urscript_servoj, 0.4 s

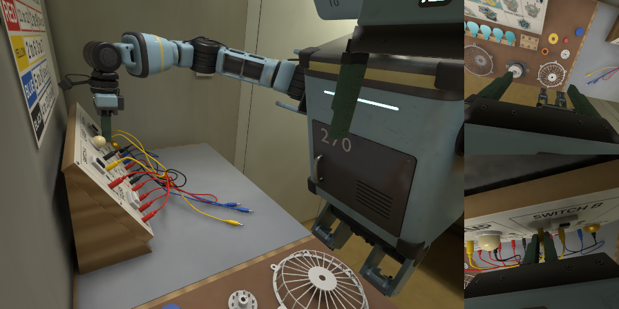R joints 124 47 -109 67 103 -82 16, 601 -399 186, 8 3 -100, 4 -100 -3, 10. L joints 148 47 -98 109 122 -101 63, 396 220 370, 0 0 -100, 0 -100 0, 110. Torso joints 463. Base. Camera 621 320 441, -47 -79 -41, -87 48 7
servoj([2.1647, 0.8140, -1.8981, 1.1711, 1.7911, -1.4316, 0.2806]) # right
rq_move(231) # right
servoj([2.5898, 0.8175, -1.7106, 1.8954, 2.1284, -1.7625, 1.1012]) # left
rq_move(0) # left
set_torso([0.463])
set_base([0.000, 0.000, 0.0000])

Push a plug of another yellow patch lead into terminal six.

servoj([2.1906, 0.8616, -1.9326, 1.2809, 1.7325, -1.3221, 0.3667]) # right
rq_move(255) # right
servoj([2.5871, 0.8133, -1.7117, 1.8871, 2.1264, -1.7631, 1.0966]) # left
set_base([0.000, 0.000, 0.0002])
